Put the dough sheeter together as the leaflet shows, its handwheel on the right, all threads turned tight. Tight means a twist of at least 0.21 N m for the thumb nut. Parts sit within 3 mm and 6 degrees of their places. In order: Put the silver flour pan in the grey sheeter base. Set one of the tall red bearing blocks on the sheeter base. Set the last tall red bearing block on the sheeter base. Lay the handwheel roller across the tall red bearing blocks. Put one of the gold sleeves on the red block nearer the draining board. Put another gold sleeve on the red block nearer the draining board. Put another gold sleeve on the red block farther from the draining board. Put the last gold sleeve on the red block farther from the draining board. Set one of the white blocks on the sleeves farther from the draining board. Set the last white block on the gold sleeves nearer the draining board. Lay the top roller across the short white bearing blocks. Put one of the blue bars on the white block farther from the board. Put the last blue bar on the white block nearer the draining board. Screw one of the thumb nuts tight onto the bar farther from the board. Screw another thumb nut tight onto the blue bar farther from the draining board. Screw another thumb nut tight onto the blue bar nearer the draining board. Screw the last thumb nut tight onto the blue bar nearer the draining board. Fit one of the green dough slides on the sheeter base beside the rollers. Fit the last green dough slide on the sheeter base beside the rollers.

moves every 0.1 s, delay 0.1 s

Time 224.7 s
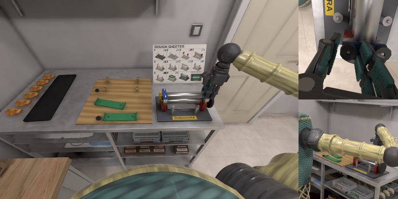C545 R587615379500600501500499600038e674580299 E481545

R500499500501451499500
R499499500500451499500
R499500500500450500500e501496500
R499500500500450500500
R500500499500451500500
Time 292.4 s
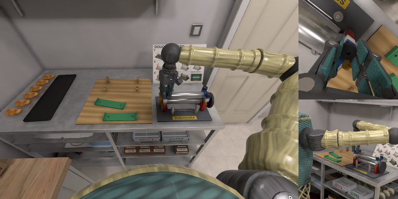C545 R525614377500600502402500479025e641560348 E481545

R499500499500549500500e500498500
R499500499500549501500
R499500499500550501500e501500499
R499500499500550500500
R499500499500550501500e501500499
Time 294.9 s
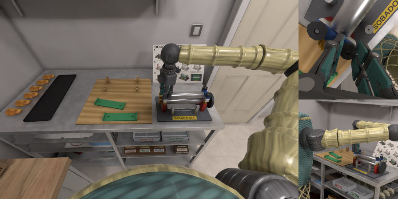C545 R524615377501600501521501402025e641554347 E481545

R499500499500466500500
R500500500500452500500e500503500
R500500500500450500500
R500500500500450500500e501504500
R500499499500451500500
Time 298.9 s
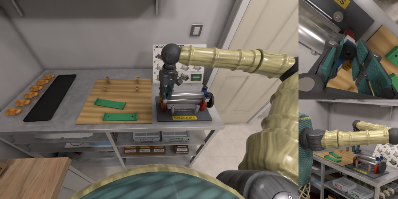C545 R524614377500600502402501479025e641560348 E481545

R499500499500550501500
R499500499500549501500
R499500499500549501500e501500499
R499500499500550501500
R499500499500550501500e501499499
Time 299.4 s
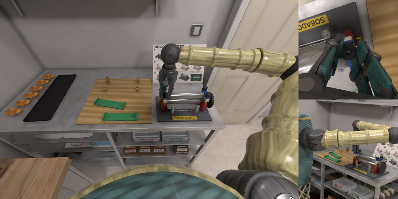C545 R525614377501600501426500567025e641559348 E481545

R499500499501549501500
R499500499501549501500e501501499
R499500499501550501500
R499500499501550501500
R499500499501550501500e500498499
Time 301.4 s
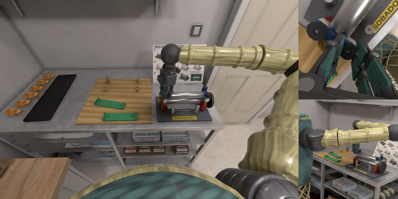C545 R524615377501600501521501402025e641554347 E481545

R499500499500466500500
R500499500500452500500e502502499
R499499500500450500500
R500500500500450500500e500503500
R500500500500450500500
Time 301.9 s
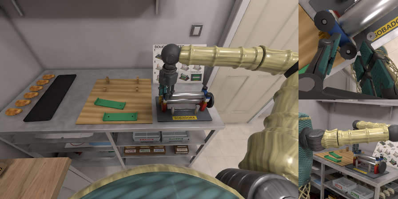C545 R524615377500600501578501437038e641555347 E481545

R500500499500451499500e500504501
R499499499500451499500
R499500500500450500500
R499500500500450500500e501503500
R500500499500451500500
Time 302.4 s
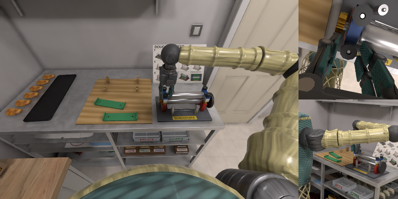C545 R524615377500600501596500527038e641557348 E481545

R500500500500451499500e500504501
R499499500501450499500
R499500500500450500500
R500500499500451500500e500503500
R500499499500451500500
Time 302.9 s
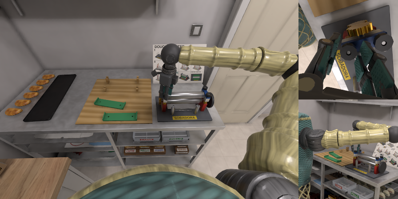C545 R524615377500600501535499594038e641558348 E481545

R500500500500451499500e500503501
R499500500500450499500
R499500500500450500500e501504500
R499499500500451500500
R500500499500451500500
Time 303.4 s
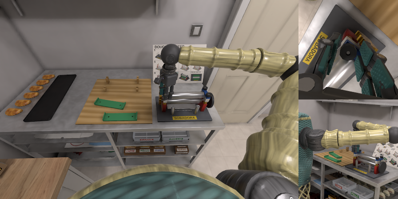C545 R524615377500600501444499583038e641559348 E481545

R500500499500450500500e500504500
R499500500500450500500
R499500500501451500500
R499499500501451500500e500502500
R500499499500451499500
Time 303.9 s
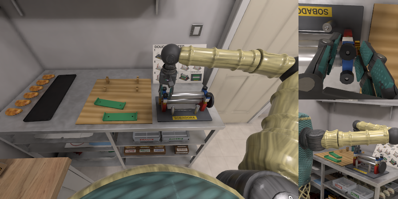C545 R524615377500600502400500503038e641560348 E481545

R500500500500450499500
R499500500500450500500e501503500
R499499499500451500500
R500500499500451499500e500504501
R500500500500460499500
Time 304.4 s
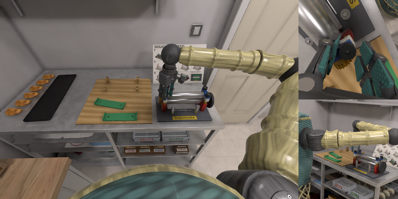C545 R524615377500600502439501421038e641561348 E481545

R499500500500480500500
hold
R500499499500499500500
hold
hold
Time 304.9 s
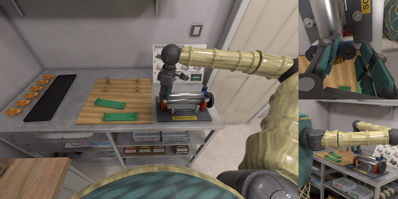C545 R524615377500600502464501407038e641562348 E481545

R499500500500521500482
R499500500500541500500e501500500
R499500500500547500500
R499500499500547500500
R499500499500547501500e501499499
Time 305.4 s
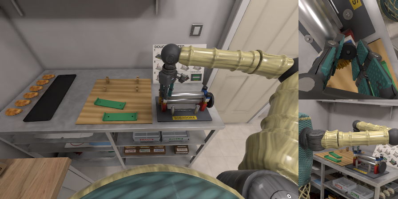C545 R524615377500600502419501442026e641560348 E481545

R499500499500548501493
R499500499500548501504
R499500499500548501500e501500499
R499500499500548501500
R499500499500547501500
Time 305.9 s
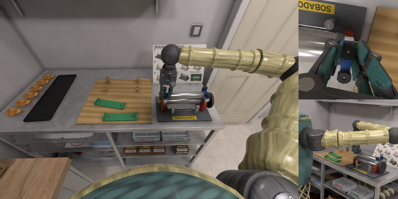C545 R525615377501600502404500529025e641560348 E481545

R499500499500547501500e501500499
R499500499500548501500
R499500499500548501500e501500499
R499500499501548501500
R499500499501548501500e501500499
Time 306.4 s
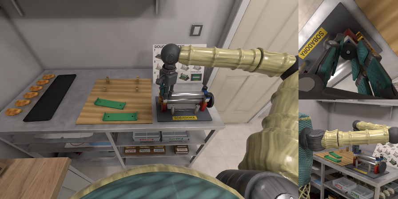C545 R525615377501600501464499593025e641558348 E481545

R499500499500548501500
R499500499500547501500
R499500499500547501500e500499499
R499500499500548500500
R499500499500548500500e501501500
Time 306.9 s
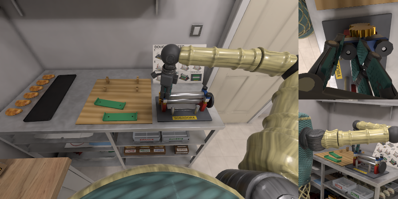C545 R524615377500600501552499586025e641557348 E481545

R499500499500548501500
R499500499501548501500
R499500499500548500500e500499500
R499500499500547500500
R499500499500547501500
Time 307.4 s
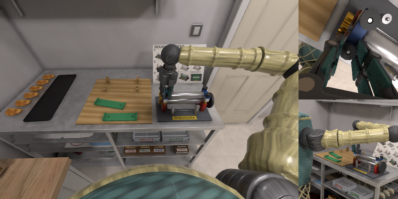C545 R524615377500600501599499511025e641556348 E481545

R499500499500546501500e501499499
R499500499500537500500
R499500499500524500500
R499500499500513500500
hold
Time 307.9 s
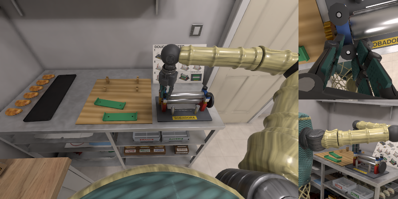C545 R524615377500600502587501450025e641555347 E481545

hold
R499500499500501500513
hold
hold
hold
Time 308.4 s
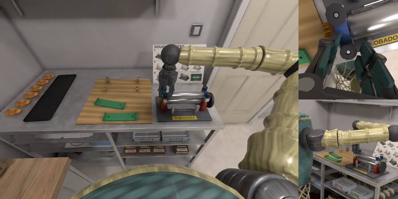C545 R524615377500600502586501448039e641555348 E481545

R500498500
R500492500
R499486500
R495482499500499500500e497495502
R489482498500497500478e493495506
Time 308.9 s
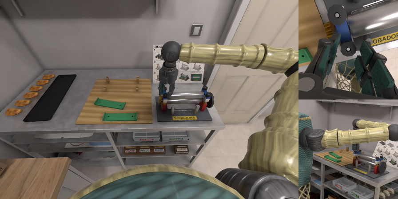C545 R524610377500600502586501449039e640553348 E481545

R478487496499492500500e483492514
R466494495499487500500e474490521
R455504493500483500500e462491528
R449514491500481500500e456495531
R449522492499481500500e454499531
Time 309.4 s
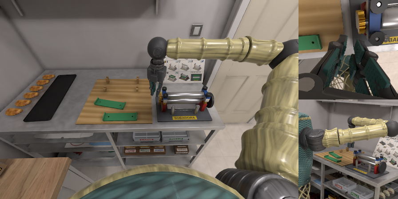C545 R504609374500600501596500472017e624549360 E481545

R453529492499482500500e456504528
R458536493500485501500e461510524
R465543494500487501500e464518521
R475545496500490501500e472521516
R484544497500494501500e481521511
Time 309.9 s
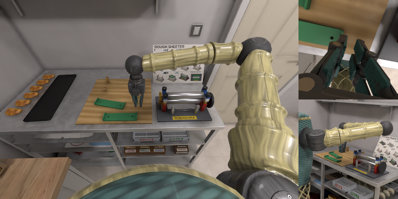C545 R483630370501600500600499499017e602556373 E481545

R493533498501497501500
R498521499
R500510500
R500502500500500500500
hold
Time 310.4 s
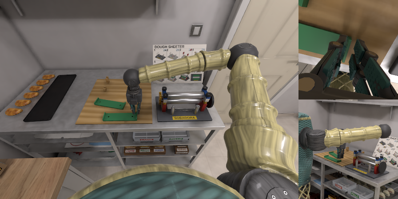C545 R481640370500600500600500502017e599560375 E481545

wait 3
R500500500
hold
hold
R500504500
R500509500
R500514500501499500500e500508501
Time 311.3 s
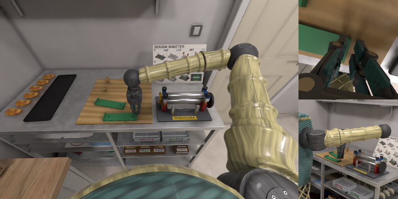C545 R481642370500600500600500502017e599560375 E481545

R500517500e497511502
R500515499
R500509500
R500505499
hold
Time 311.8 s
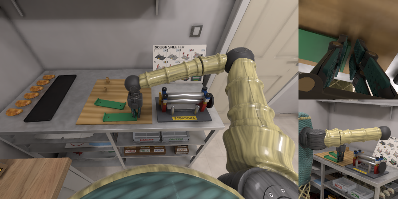C545 R482649370500600501600500503016e599565376 E481545

R500500500500500500484
hold
hold
hold
R499499499
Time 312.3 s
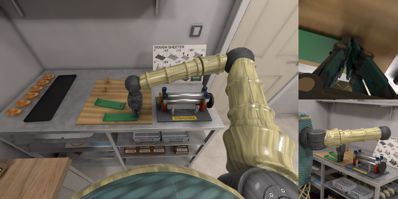C545 R482649370500600501600500503006e599565375 E481545

R499494499
R500487500
R502476501e506490496
R505465502e509486494
R511456504e515483491
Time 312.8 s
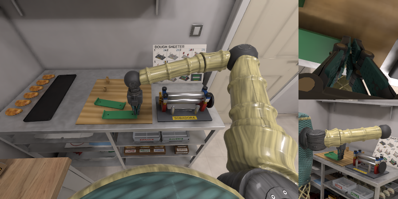C545 R483638370500600501600500503006e601559374 E481545

R518451507e522479487
R527455509e530484483
R533458512e534487480
R539465514e537491477
R542470516e539494475
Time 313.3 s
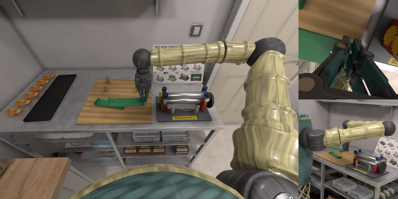C545 R498615376500600501600500503006e618551364 E481545

R545474517e539500474
R547478517e539504473
R549483518e538507472
R550486518e536507471
R551489518e533509471
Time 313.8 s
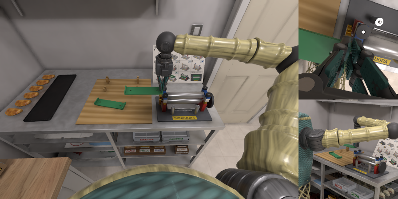C545 R524604385500600501600500503006e639553349 E481545

R551491519e532511471
R551494519e529512472
R551497519
R552499519
R552501518500499500500
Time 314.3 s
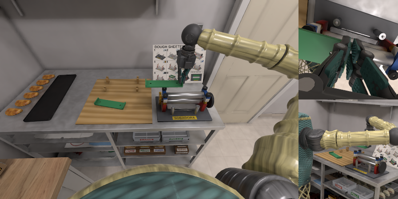C545 R553601396500600501600500503006e655559333 E481545

R551504518
R550508518
R543511516
R534514512
R521518508
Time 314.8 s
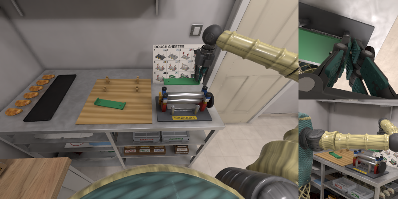C545 R577606405500600500600500504006e663565322 E481545

R509522504
R503527501
R500530500
R500525499
R499515499
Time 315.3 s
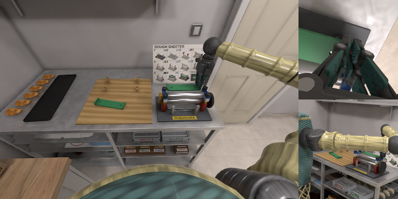C545 R580620406500600501600500504006e664568320 E481545

R499507499e501504499
Re500503500
hold
hold
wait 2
R498499499
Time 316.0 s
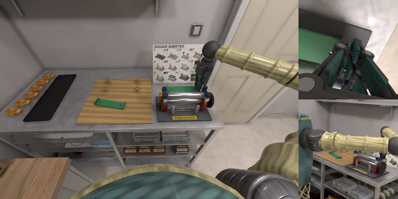C545 R580622406500600501600500504006e665569320 E481545

hold
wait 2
R499500499
R499502498
R499503496
R500503496
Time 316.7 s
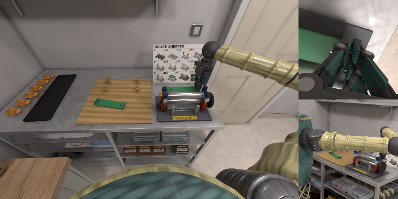C545 R580623405500600501600500504006e665569319 E481545

R500504497
R499504498
R499504499
R499503499
R500503499
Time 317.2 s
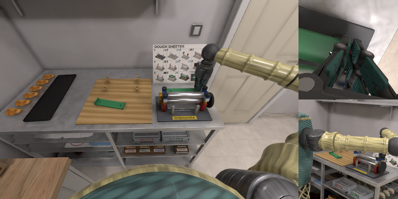C545 R580625404500600501600500504006e665569319 E481545

R500503500501500500500
R499504500
R499504499
R499504499500500500510
R499502499500500500507
